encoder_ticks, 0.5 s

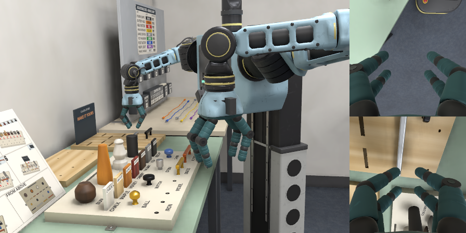R joints 79 124 -95 129 -94 75 32, 237 -477 912, 0 0 -100, -89 45 1, 22, tips 19 -19 131, 19 19 131, -19 19 131, -19 -19 131. L joints 49 109 -44 137 -77 85 -147, 303 361 1013, 0 0 -100, -100 0 0, 60, tips 18 38 131, 19 -38 131, -19 -38 131, -19 38 131. Torso joints 703. Base. Camera 661 983 1238, -38 -91 -19, -92 39 -4
2949,3457,963,3520,976,2904,2417,22,19,-19,131,19,19,131,-19,19,131,-19,-19,131,2603,3283,1547,3604,1172,3020,375,60,18,38,131,19,-38,131,-19,-38,131,-19,38,131,703,0,0,2048

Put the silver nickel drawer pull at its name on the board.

2951,3450,906,3415,969,2849,2415,23,19,-19,131,19,19,131,-19,19,131,-19,-20,131,2603,3283,1547,3604,1172,3021,375,60,18,38,131,19,-39,131,-19,-38,131,-19,38,131,703,0,0,2048
